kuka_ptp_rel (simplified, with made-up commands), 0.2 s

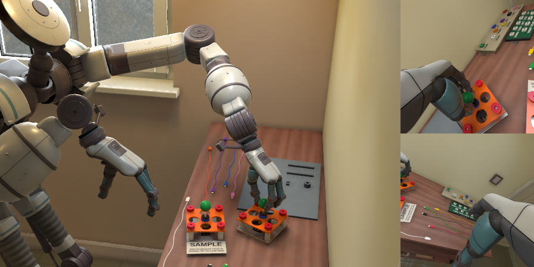R joints 82 65 -29 126 -113 98 -135, 618 -331 319, 0 0 -100, 100 0 0, 119, tips 21 -14 152, 30 130 154, 6 130 155. L joints 128 38 -116 95 69 -43 50, 841 103 109, 2 1 -100, -94 34 -1, 25, tips 22 -36 153, 34 -82 154, 8 -81 154. Torso joints 465. Base. Camera 1216 -1279 1059, -35 82 -45, 92 40 1

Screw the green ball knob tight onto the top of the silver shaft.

R: PTP_REL {A1 0.03, A2 -0.06, A3 -0.05, A4 0.01, A5 -0.04, A6 0.06, A7 0.03}
L: PTP_REL {A1 -0.57, A2 0.56, A3 0.32, A4 -2.68, A5 11.61, A6 4.78, A7 -20.02}
L: GRIP(10.0)
L: SET_thumb({thumb_x 0.0, thumb_y 1.0, thumb_z 1.0})
